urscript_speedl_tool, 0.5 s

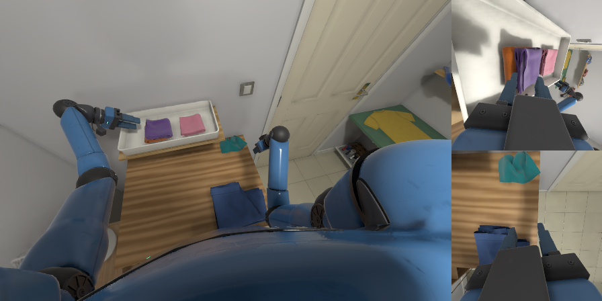R 185 685 455, -15 94 31, 91 0 42, 45. L -434 533 503, 65 68 34, 70 -71 8, 39. Base. Camera 1749, 0 84 55, 100 0 0

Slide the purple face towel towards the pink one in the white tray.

speedl(in_tool([0.000, 0.000, 0.000, 0.00, 0.00, 0.00]), a=5) # right
rq_move(134) # right
speedl(in_tool([-0.007, -0.015, 0.045, 0.00, -0.15, -0.15]), a=5) # left
rq_move(141) # left
set_base([0.000, 0.000, 0.000])
